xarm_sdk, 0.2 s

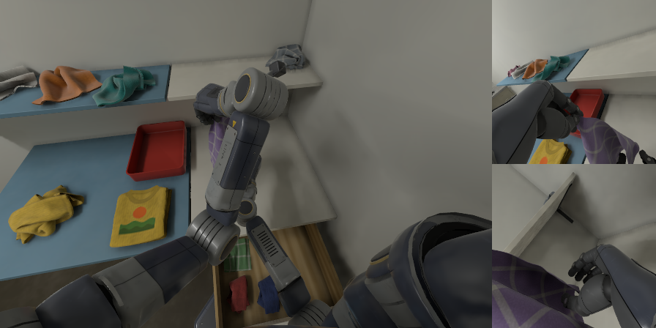R 563 -72 943, 91 41 0, 41 -91 0, 29, tips 15 25 125, 21 69 126, 4 69 126, -13 70 122, -28 73 110. L 537 -16 1118, 37 5 -93, -71 -64 -31, 0, tips 15 -52 121, 22 -57 127, 5 -39 121, -12 -47 122, -28 -49 110. Base. Head -10 52. Camera 112 -18 1441, 60 -10 -79, -17 -98 0
right.set_servo_cartesian([563.1, -72.0, 942.9, 132.3, -89.8, 72.1])
right.set_gripper_position(260)
right.move_thumb(15.4, 24.9, 124.8)
right.move_index(20.9, 69.3, 125.5)
right.move_middle(4.3, 69.2, 125.7)
right.move_ring(-12.8, 69.8, 122.0)
right.move_little(-27.9, 72.6, 109.7)
left.set_servo_cartesian([536.8, -15.5, 1118.4, -161.4, -11.6, -51.9])
left.set_gripper_position(0)
left.move_thumb(15.2, -52.2, 120.9)
left.move_index(22.4, -56.6, 127.4)
left.move_middle(4.6, -39.4, 121.3)
left.move_ring(-12.3, -46.9, 121.8)
left.move_little(-27.6, -49.1, 109.5)
base.move(0.0, 0.0, 0.0)
head.move(-10.0, 51.9)

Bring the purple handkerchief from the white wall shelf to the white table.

right.set_servo_cartesian([563.1, -71.8, 942.9, 133.0, -89.8, 71.3])
right.set_gripper_position(175)
right.move_thumb(15.4, 30.8, 124.8)
right.move_index(20.9, 63.4, 125.5)
right.move_middle(4.3, 63.4, 125.7)
right.move_ring(-12.8, 64.0, 122.0)
right.move_little(-27.9, 68.2, 109.7)
left.set_servo_cartesian([536.8, -15.6, 1118.5, -161.4, -11.6, -51.8])
left.move_thumb(20.7, -81.2, 101.4)
left.move_index(18.7, -26.2, 113.2)
left.move_middle(5.6, -35.8, 118.5)
left.move_little(-28.0, -49.9, 109.5)
